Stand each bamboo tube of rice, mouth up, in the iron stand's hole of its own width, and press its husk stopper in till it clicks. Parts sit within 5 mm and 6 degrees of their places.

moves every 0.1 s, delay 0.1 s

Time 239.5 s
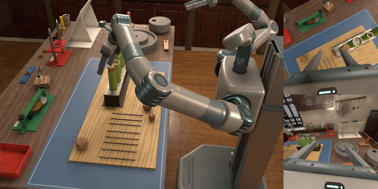C537 R563661670405531500508525597128e692694661 L452686532465592516542500591078e507651449

L480526430499485499500e506515455
L480529431499485499500e508516456
L481531432500485499500
L481534433500484499500
L482536435499485499500
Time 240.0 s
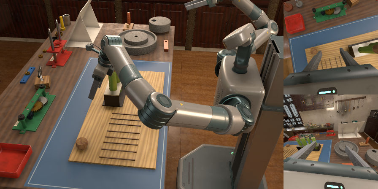C537 R563661670405531500508525597128e692695661 L443698502464593508521499598078e510658429

L482539437499485500500
L482541439499487500500
L483545445500490500500
L484547452500494500500
L488544467e504522481
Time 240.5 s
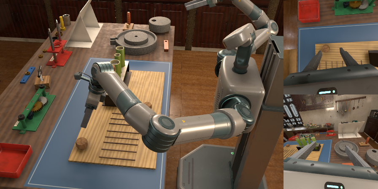C537 R563661670405531500508525597128e692695661 L435716476464593501501500600078e513669414

L492536482
L497522494
hold
hold
hold
